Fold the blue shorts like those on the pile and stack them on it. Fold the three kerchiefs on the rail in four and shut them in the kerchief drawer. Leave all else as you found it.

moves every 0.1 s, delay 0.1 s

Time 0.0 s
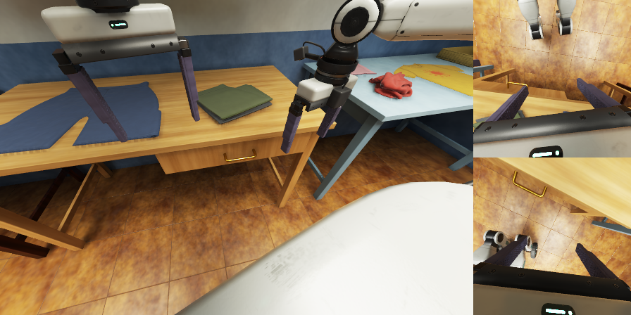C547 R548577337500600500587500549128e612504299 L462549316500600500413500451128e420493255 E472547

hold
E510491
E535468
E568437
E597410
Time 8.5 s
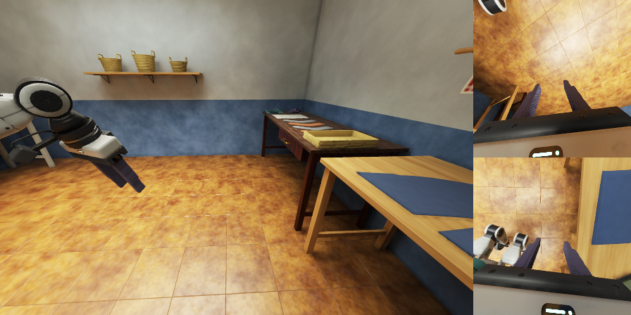C525 R608568274501600509600500493060e627511197 L423568347511594533405500533060e371535271 E515525

B531500500
B540500500
B548500500
B554500500
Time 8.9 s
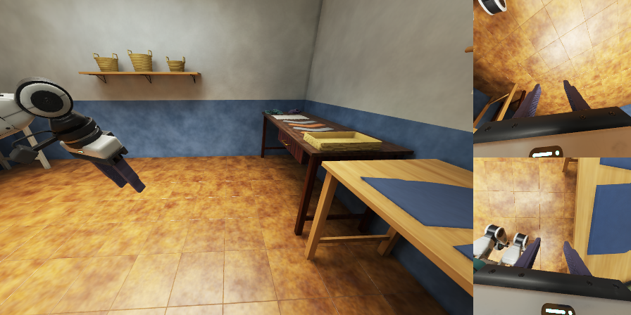C525 R608568274501600509600500493060e626511194 L423568346511594533405500533060e371535269 E515525

B560500500
B564500500
B566500500
B567500500
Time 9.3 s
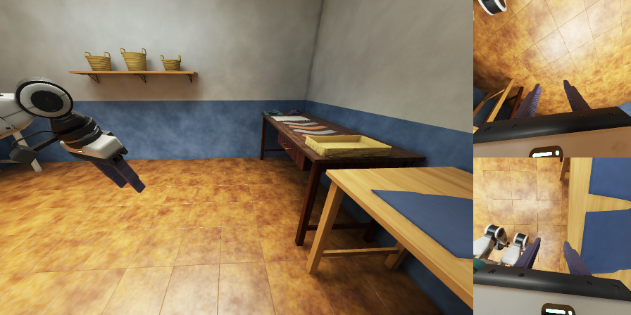C525 R608568274501600509600500493060e626511193 L423568346511594533405500533060e371535267 E515525

B566500501
B564500501
B560500500
B555500500
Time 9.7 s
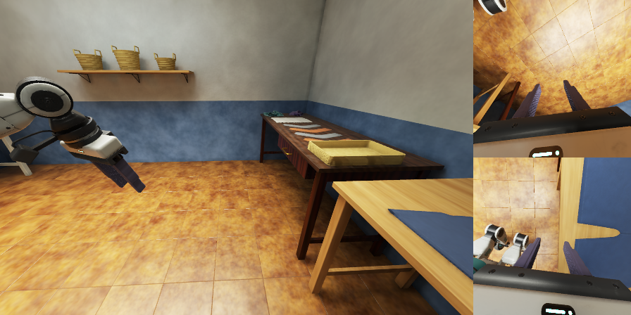C525 R608568274501600509600500493060e626511193 L423568346511594532405500533060e371535268 E515525

B548500500
B540500500
B532500500
B522500500
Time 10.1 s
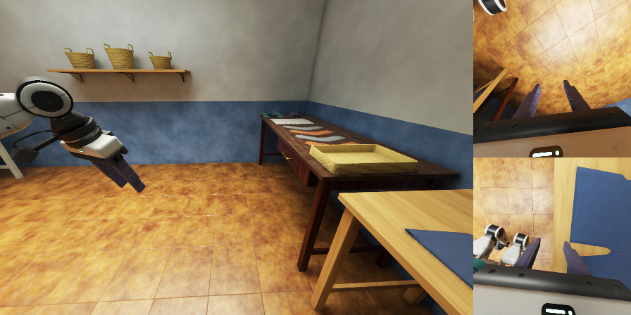C525 R608568274500600508600500493060e627510195 L423569346511594532405500533060e371535269 E515525

B512500500
B504500498
B503500493
B506500485
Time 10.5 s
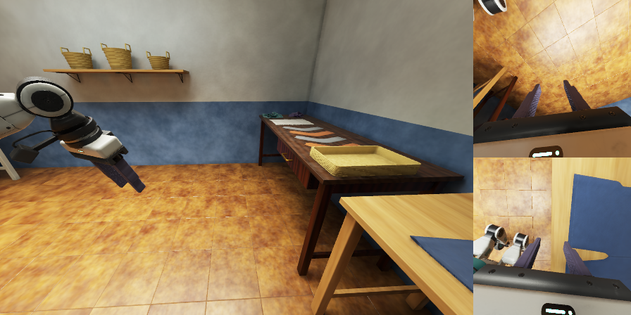C525 R608568274501600509600500493060e627511197 L423568346511594532405500533060e371535271 E515525

B511500476
R501500500 B515500467
R501500499 L501500501 B518499459
R500500499500501500500 L501500501500501500500 B521499452
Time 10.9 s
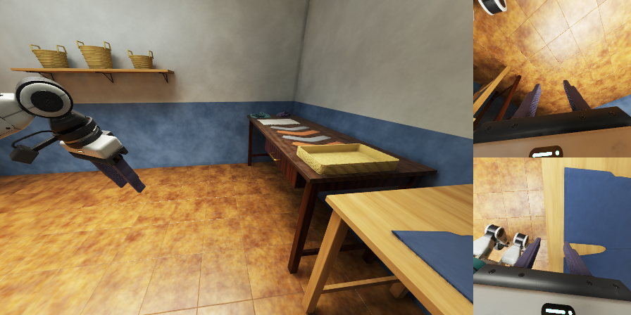C525 R608568274501600509600500493060e627511198 L423568346511594533405500533060e370535268 E515525

B524499446
B526499440
R501501500 B529498434
L501500500 B531498429
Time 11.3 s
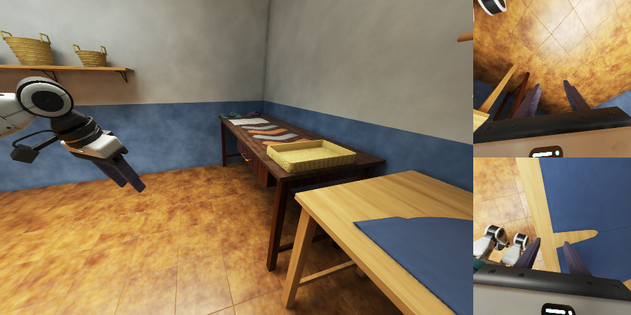C525 R608568274501600509600500492060e627511198 L423568347512594532406500533060e370535266 E515525

B532498425
B533497422
B534497420
B535497419
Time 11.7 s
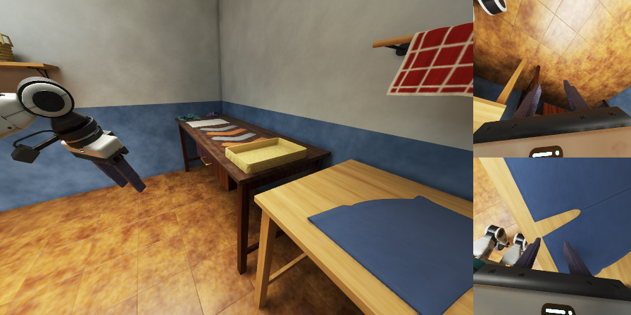C525 R608568274501600509600500492060e627511198 L423569347512594532406500533060e369535266 E515525

B535498419
B535498419
B534498421
B533497423
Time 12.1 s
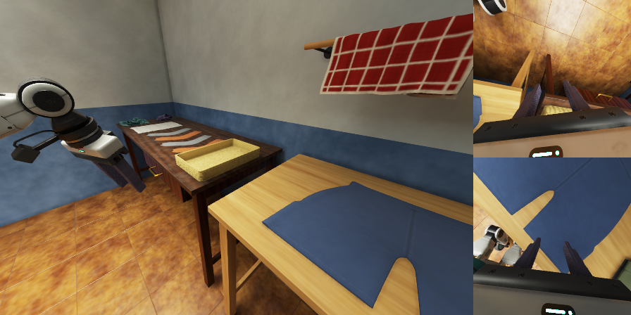C525 R608568274501600509600500492060e627511198 L423569347512594532406500533060e369535266 E515525

B532497427
B530498431
B528499436
B525499441
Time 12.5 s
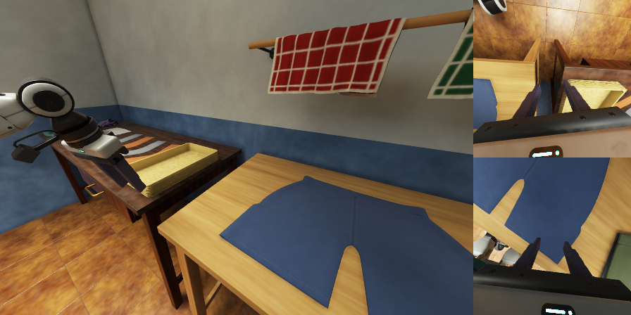C525 R608568274500600509600500492060e627511198 L423569347511594532406500533060e370535267 E515525

B523499448
B520499455
B516499462
R499499500 B512500470
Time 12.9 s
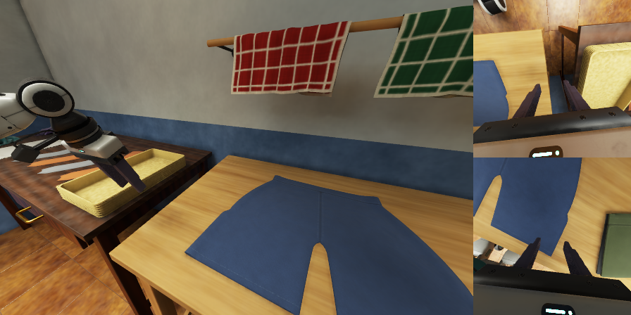C525 R608568274501600509600500492060e627511197 L423569347511594532406500533060e370535268 E515525

L499499499 B509500479
R499500501 B506500487
L499500499 B504500495
B511500499
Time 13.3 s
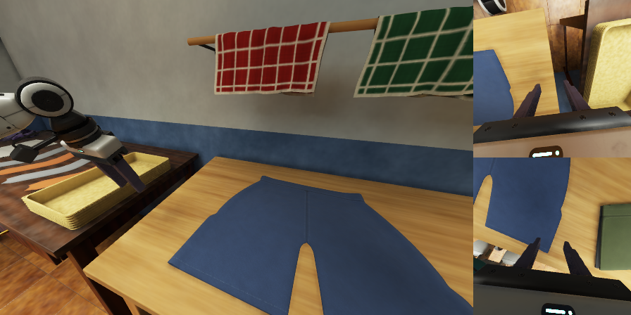C525 R608568274501600509600500492060e627511196 L423568347511594532406500533060e371535271 E515525

B523500501
B532500500
B529500500
B515500499
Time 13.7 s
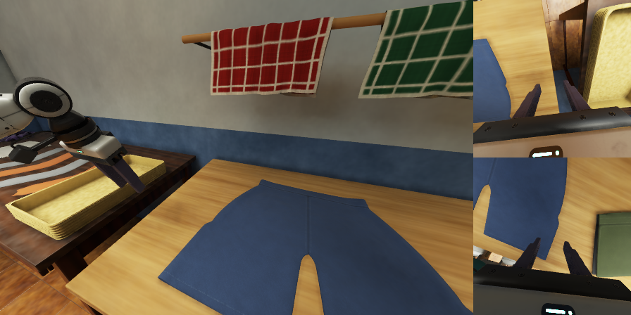C525 R608568274501600509600500492060e627511194 L423569346512594532406500533060e371535269 E515525

hold
hold
hold
hold
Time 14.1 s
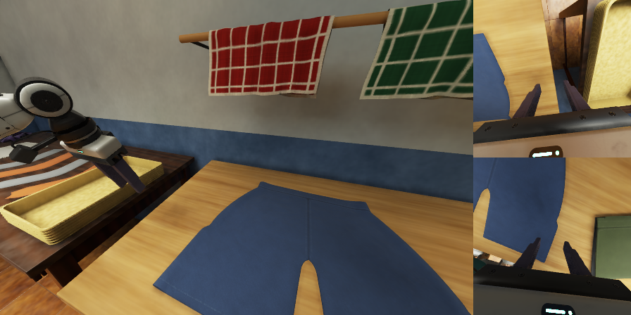C525 R608568274501600509600500492060e627511197 L423568346512594532406500533060e371535271 E515525

hold
E499500
E484504
E457510
E430515
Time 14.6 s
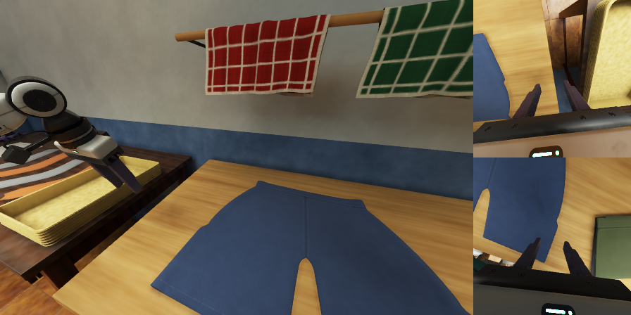C525 R606568278500600509600500496060e628511201 L419568344510594533405500530060e370535266 E513525

E417518
E427516
hold
hold
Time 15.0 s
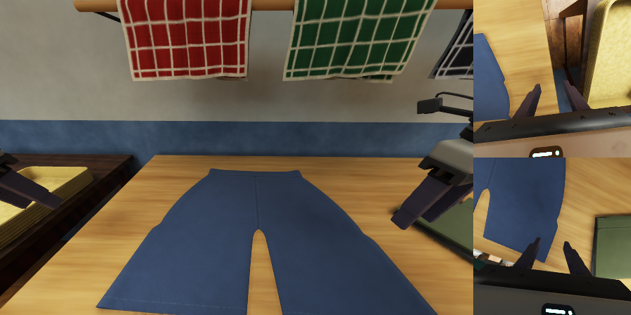C530 R585566309498600508596500527060e630509243 L386567312500594534400500498060e365533224 E495529

hold
hold
hold
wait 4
R501501501500501502500
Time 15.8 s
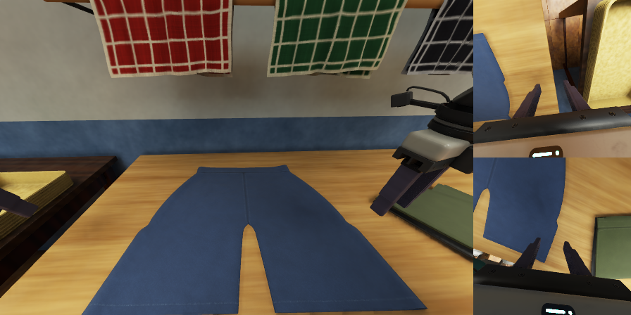C530 R581566313497600508595500532060e629509249 L383567307498594534400500494060e365533218 E492530

R502503502501501503500
R502504503501501505500
R502505504501502506500e508515495
R502506505502502508500e508519495
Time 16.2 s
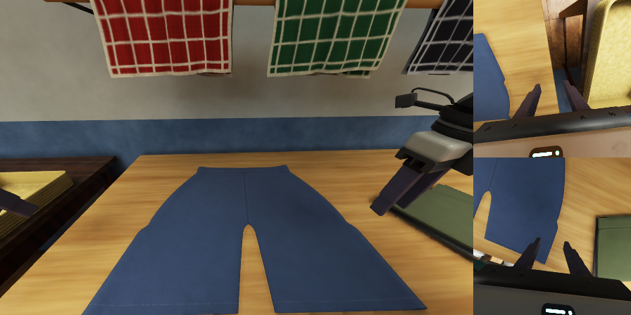C530 R582567313493599509595504530060e631513248 L383567307498594534400500494060e365533218 E492530

R500508505502502509500e509524496
R498510507502502510500e509528497
R495512509502501511500e508532500
R491513510502500512500e506535504
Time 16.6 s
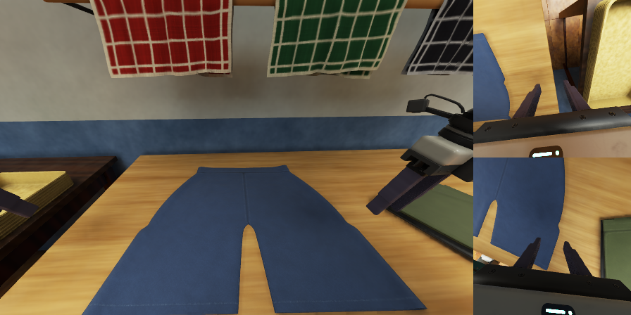C530 R582570316480597512595517528060e635523246 L383567307498594534400500494060e365533218 E492530

R486514511502499513500e504537507
R480514513502497514500e503541509
R473514515502496515500e499542516
R465513516502495515500e494543520
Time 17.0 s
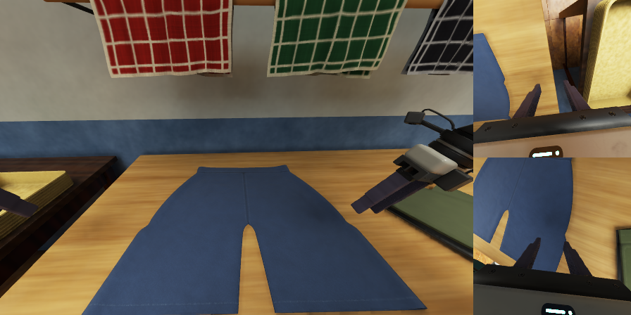C530 R576576321460591514589534530060e637540249 L383567307498594534400500494060e365533218 E492530

R456510516503492514500e489542526
R450507515503491513500e484539531
R443502515502491513500e479535535
R435498513502490513500e473529540
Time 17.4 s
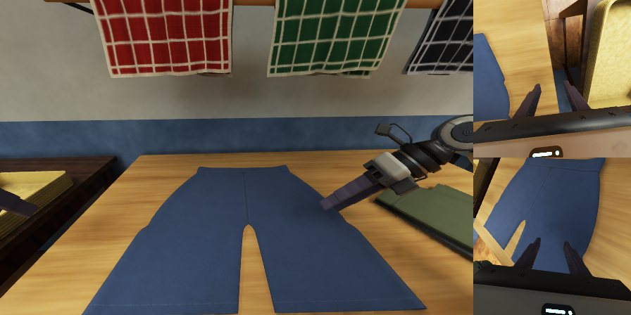C530 R557581327440579511576551541060e632558260 L383566307498594534400500494060e365533218 E492530

R429494510502488511500e468522543
R426490505502487509500e463515545
R423486499503486507500e460508545
R421484492504485505500e456501544
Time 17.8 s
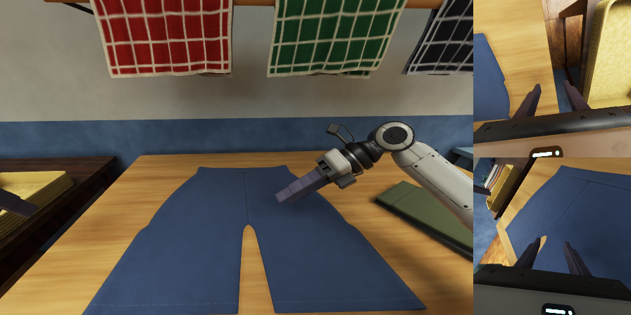C530 R527579331427568500557562554060e618568279 L383567307498594534400500494060e365533218 E492530

R421482485505484503500e453493542
R424482479507484500500e451485539
R428485474508484498500e451480534
R433487469509485497500e449475529
